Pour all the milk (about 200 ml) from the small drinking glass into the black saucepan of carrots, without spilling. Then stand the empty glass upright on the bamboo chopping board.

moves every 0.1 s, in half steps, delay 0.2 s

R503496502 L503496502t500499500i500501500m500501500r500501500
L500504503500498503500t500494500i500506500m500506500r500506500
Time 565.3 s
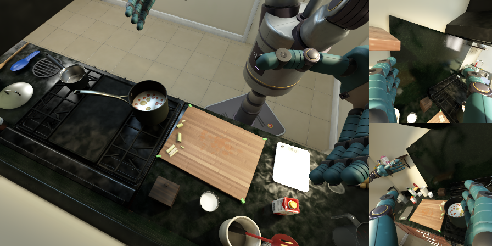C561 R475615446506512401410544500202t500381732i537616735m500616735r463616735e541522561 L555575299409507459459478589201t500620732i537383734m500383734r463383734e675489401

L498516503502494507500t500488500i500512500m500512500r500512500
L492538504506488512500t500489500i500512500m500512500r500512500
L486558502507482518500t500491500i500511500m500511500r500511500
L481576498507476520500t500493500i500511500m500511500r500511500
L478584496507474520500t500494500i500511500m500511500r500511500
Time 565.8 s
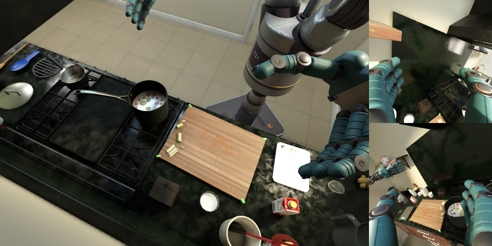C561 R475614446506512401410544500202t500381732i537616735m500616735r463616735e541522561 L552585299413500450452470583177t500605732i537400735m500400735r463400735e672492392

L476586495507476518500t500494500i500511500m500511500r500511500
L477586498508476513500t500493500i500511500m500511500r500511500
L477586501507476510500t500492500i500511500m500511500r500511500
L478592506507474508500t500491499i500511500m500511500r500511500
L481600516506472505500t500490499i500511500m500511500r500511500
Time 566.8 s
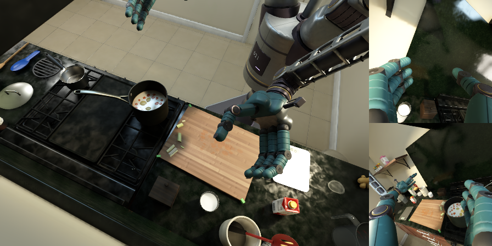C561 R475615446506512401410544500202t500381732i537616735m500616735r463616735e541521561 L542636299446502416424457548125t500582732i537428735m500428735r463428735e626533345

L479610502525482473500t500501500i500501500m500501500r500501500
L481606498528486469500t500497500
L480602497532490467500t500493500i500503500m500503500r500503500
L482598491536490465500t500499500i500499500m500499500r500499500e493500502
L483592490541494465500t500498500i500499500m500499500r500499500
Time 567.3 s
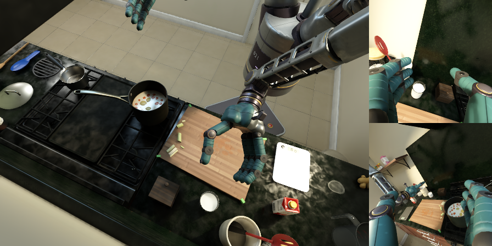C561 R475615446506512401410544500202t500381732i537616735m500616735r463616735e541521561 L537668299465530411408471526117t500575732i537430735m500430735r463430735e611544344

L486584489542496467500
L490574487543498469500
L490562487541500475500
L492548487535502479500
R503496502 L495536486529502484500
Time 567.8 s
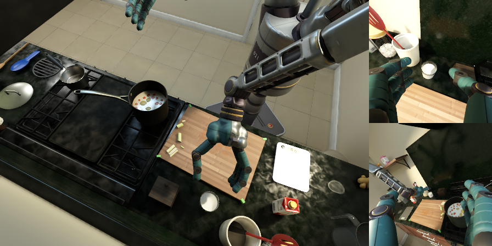C561 R475615446506512401410544500202t500381732i537616735m500616735r463616735e541521561 L533693296485566426401493514116t500574732i537430735m500430735r463430735e610545344

L497522490520502490500
L502510494511502496500
L503502500506500499500
L504496501502500501500
hold
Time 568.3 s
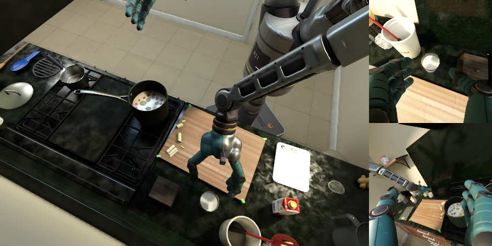C561 R475615446506512401410544500202t500381732i537616735m500616735r463616735e541521561 L532700294492578438401501514116t500574732i537430735m500430735r463430735e610545343

L502496501
hold
hold
L503494502
hold
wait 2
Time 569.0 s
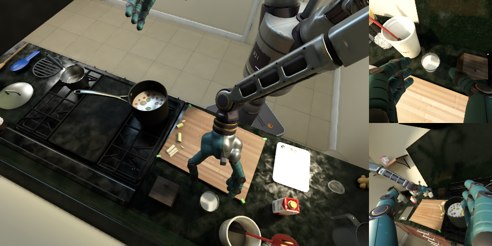C561 R475615446506512401410544500202t500381732i537616735m500616735r463616735e541521561 L533700294491578438401500514116t500574732i537430735m500430735r463430735e611545343

L500504497t500499500i500501500m500501500r500501500
L497510490t500495500i500505500m500505500r500505500
L495522484
L494532478t500495500i500505500m500505500r500505500
L495540476t500495500i500505500m500505500r500505500e487548480
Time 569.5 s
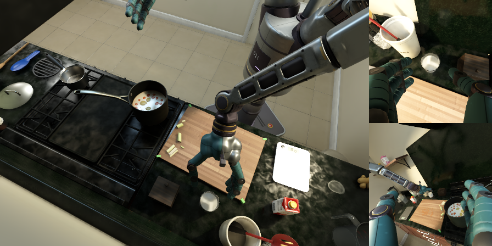C561 R475615446506512401410544500202t500381732i537616735m500616735r463616735e541521561 L531703291491578438401500514109t500571732i537433735m500433735r463433735e610548342

L496540475t500495500i500505500m500505500r500505500
L498540476t500495500i500505500m500505500r500505500
L498538479t500495500i500505500m500505500r500505500
L499534482t500495500i500505500m500505500r500505500
L499530484t500495500i500505500m500505500r500505500
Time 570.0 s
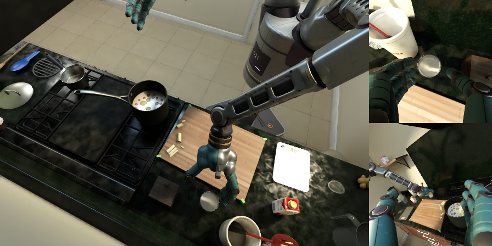C561 R475615446506512401410544500202t500381732i537616735m500616735r463616735e541521561 L530715285492578438401501514095t500564732i537440735m500440735r463440735e606559339

L500524487t500495500i500505500m500505500r500505500
L502518491t500495500i500505500m500505500r500505500
L502510494t500495500i500505500m500505500r500505500
L501504498t500495500i500505500m500505500r500505500
L502500501t500495500i500505500m500501500r500505500
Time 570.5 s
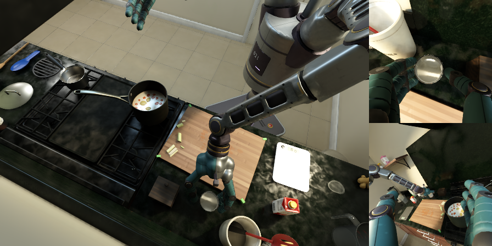C561 R475615446506512401410544500202t500381732i537616735m500616735r463616735e541521561 L529722281491578438401500514082t500557732i537447735m500447735r463447735e605565337

Lt500495500i500506500r500506500
Lt500495500i500506500m500499500r500506500
Lt500495500i500506500r500506500
Lt500494500i500506500r500506500
L502496501t500494500i500500499r500506500
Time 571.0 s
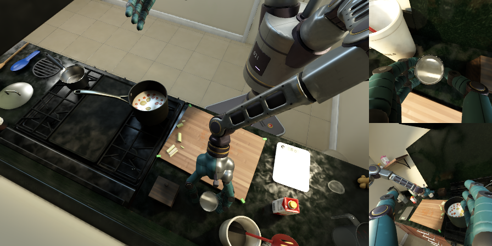C561 R475615446506512401410544500202t500381732i537616735m500616735r463616735e541521561 L529722281491578438401500514074t500550732i537455735m500447735r463456735e605565337

Lt500499500r500506500
Lr500506500
Lt500495498i500503499m500503499r500502499
Lt500486497i500507499m500507499r500504498
Lt500479494i500511498m500510498r500508497
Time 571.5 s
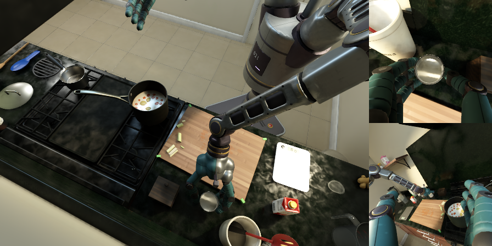C561 R475615446506512401410544500202t500381732i537616735m500616735r463616735e541521561 L529722281491578438401500514072t500548732i537455734m500448735r463462735e605565337

L503496502500500500500t500478494i500512498m500510498r500510497
L503494502m500511498r500509498
L502486501
L502476501
L499456504500502500500
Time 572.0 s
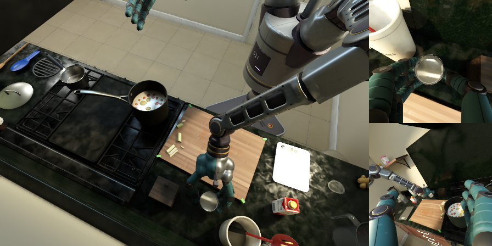C561 R475615446506512401410544500202t500381732i537616735m500616735r463616735e541521561 L529722281491578438401500514068t500546731i537456734m500449734r463463734e605565337

L497436510500504500500
L492416521500506500500
L487408530500510500500e518442519
L479404542500514500500e521440523
L473406553500516500500
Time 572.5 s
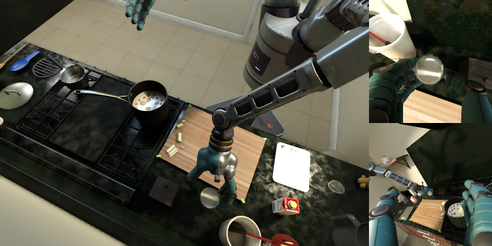C561 R475615446506512401410544500202t500381732i537616735m500616735r463616735e541521561 L528706285487578439402500520068t500546731i537456734m500449734r463463734e610551340

L468412566498518499500
L464418575498520499500
L460426580500522500500
L458434583501524498500
L457442588501526498500e502470524
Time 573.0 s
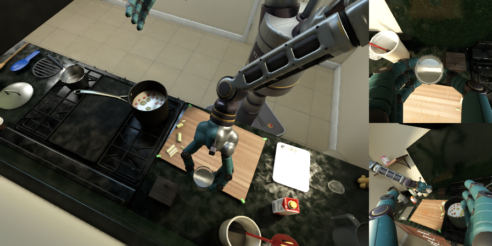C561 R475615446506512401410544500202t500381732i537616735m500616735r463616735e541522561 L518684302476577442407500537068t500546731i537456734m500449734r463463734e615534349

L456446589500528500500
L456454589500530500500
L454458593500532500500
L452464594502534501500
L454468593502536501500
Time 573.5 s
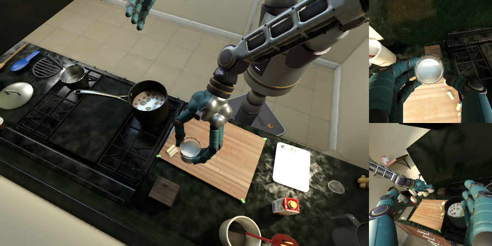C561 R475615446506512401410544500202t500381732i537616735m500616735r463616735e541522561 L506672326462578450421501561068t500546731i537456734m500449734r463463734e617525356

L456474592502538501500e497494508
L458478591500538500500e495500504
L456482589500538497500
L457486588499540494500
L457486585496540492500
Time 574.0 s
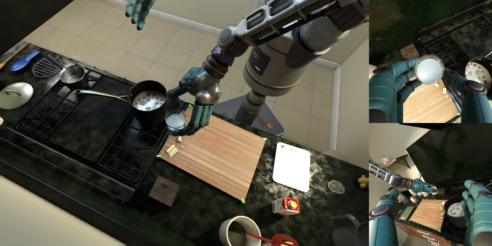C561 R475615446506512401410544500202t500381732i537616735m500616735r463616735e541522561 L491667354448578467449503586068t500546731i537456734m500449734r463463734e616522360

L459490582494540488500
L459492579494540485500
L461494576495538486500e460510517
L466496567497536488500
L470498557497532490500
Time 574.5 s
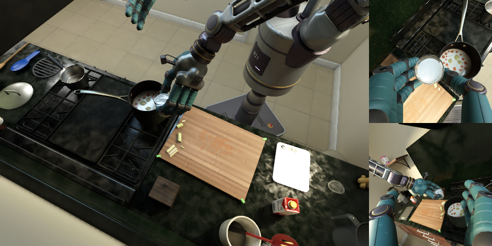C561 R475615446506512401410544500202t500381732i537616735m500616735r463616735e541521561 L481667374448583480481511598068t500546731i537456734m500449734r463463734e607521366

L477498548500528493500
L483498540502522497500
L487496525503516500500
L495496514503510500500
L500494503
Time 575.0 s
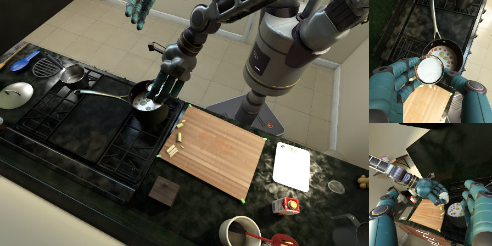C561 R475615446506512401410544500202t500381732i537616735m500616735r463616735e541521561 L474668387451587492506512599068t500546731i537456734m500449734r463463734e602525366

L504494501500502503500
hold
hold
hold
L503494500
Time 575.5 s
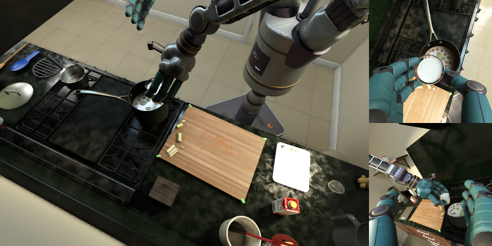C561 R475615446506512401410544500202t500381732i537616735m500616735r463616735e541521561 L473668387451587493508512599068t500546731i537456734m500449734r463463734e602525366

hold
L504494498
hold
hold
hold
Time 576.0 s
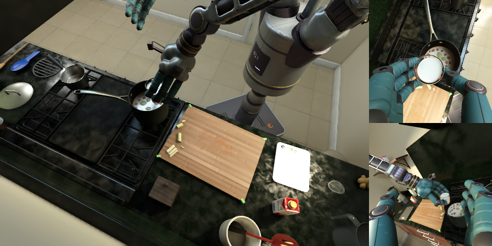C561 R475615446506512401410544500202t500381732i537616735m500616735r463616735e541521561 L473668387451587493508512599068t500546731i537456734m500449734r463463734e602525365

L502492497498504499500
L500490493496510495500
L495490486493520492500
L492490484490526490500
L490490480488530489500
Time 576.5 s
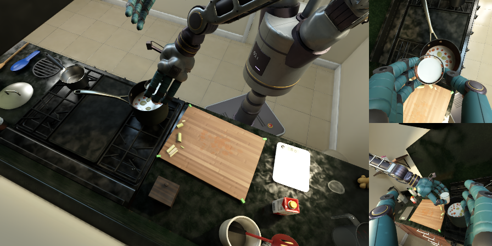C561 R475615446506512401410544500202t500381732i537616735m500616735r463616735e541521561 L473667386453588495516514598068t500546731i537456734m500449734r463463734e602527363

L487490480486530489500
L487490480484530491500
L485488486484532491500
L485488486483532492500
L485492486482530494500
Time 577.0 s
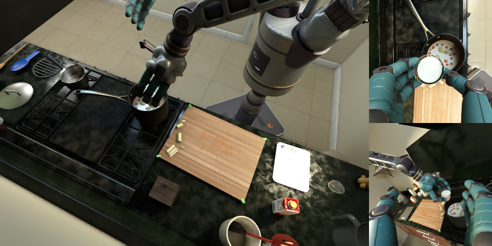C561 R475615446506512401410544500202t500381732i537616735m500616735r463616735e541521561 L469666381462592495546523586068t500546731i537456734m500449734r463463734e599535359

L484492488481528496500
L484492491479528495500
L485490494478528496500
L486492495480528497500
L486494495481526498500
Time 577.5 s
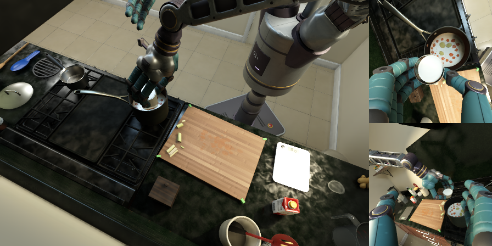C561 R475615446506512401410544500202t500381732i537616735m500616735r463616735e541521561 L464665378466594489570533564068t500546731i537456734m500449734r463463734e593539360

L486494495480524500500
L486494499479524502500
L487494500479524502500
L489494502479524502500
L488496503479524502500
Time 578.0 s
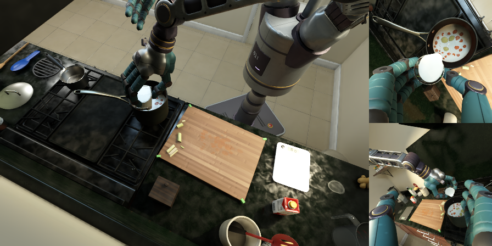C561 R475615446506512401410544500202t500381732i537616735m500616735r463616735e541521561 L459666376464591480583541538068t500546731i537456734m500449734r463463734e588539364

L489498504479524505500
L489498504478524506500
L492498504478522506500
L492498507480520507500
L494500505480520507500
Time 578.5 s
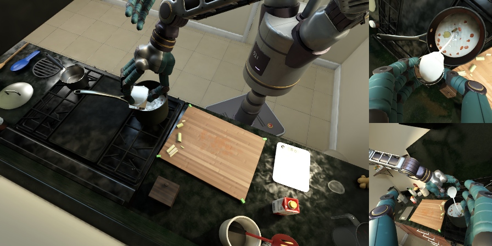C561 R475615446506512401410544500202t500381732i537616735m500616735r463616735e541521561 L455666377455585471587549509068t500546731i537456734m500449734r463463734e586538368

L495502506480520507500
L496502509480520507500
L496500509478518509500
L498502509480516510500
L499504512482518511500
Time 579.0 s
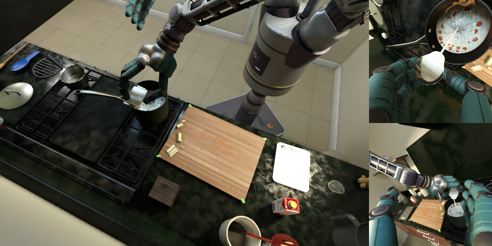C561 R475615446506512401410544500202t500381732i537616735m500616735r463616735e541521561 L452668379444575465582554482068t500546731i537456734m500449734r463463734e583537371

L501502508479516512500
L501502508479516512500
L502500514479516515500e484530491
L504500511477516518500
L506498512474516518500
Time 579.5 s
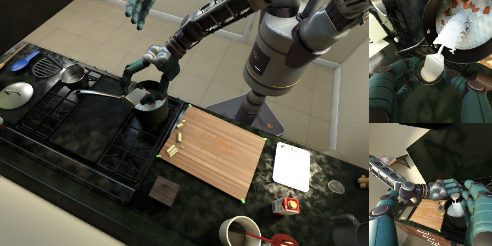C561 R475615446506512401410544500202t500381732i537616735m500616735r463616735e541521561 L450669382430560461571557459068t500546731i537456734m500449734r463463734e581541371

L506496512473514520500
L508496516475512521500
L509494514476510522500
L510496513476508522500e466556499
L512496511477506521500
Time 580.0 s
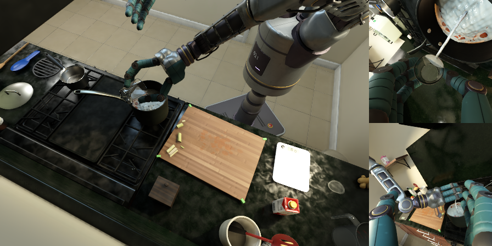C561 R475615446506512401410544500202t500381732i537616735m500616735r463616735e541521561 L451668386416536460554556437068t500546731i537456734m500449734r463463734e575550370

L511498508482504517500
L506496505488502513500
L504496501
hold
hold
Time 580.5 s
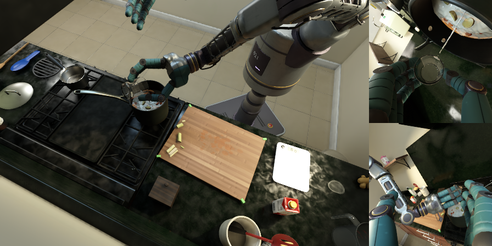C561 R475615446506512401410544500202t500381732i537616735m500616735r463616735e541521561 L452667388410519460544554428068t500546731i537456734m500449734r463463734e569560371

hold
hold
hold
hold
hold
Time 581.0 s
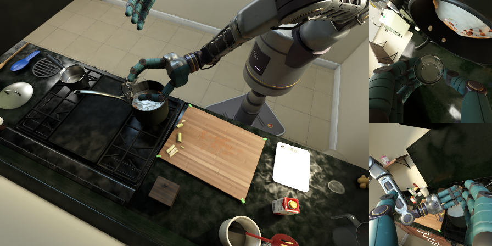C561 R475615446506512401410544500202t500381732i537616735m500616735r463616735e541521561 L452667388411519460544553428068t500546731i537456734m500449734r463463734e569559371

hold
hold
hold
hold
hold
